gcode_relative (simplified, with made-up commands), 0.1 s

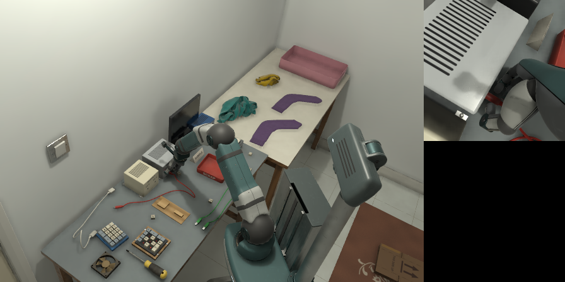R 283 -543 33, 56 16 -82, -60 -60 -53, 12, tips 18 27 107, 17 66 108, 7 43 74. Base. Camera 492 653 1388, -24 -70 -68, -97 23 10

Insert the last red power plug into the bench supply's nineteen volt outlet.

G91 G1 X-6.0 Y0.2 Z7.8 A0.0 B0.1 C-0.5 S12.6
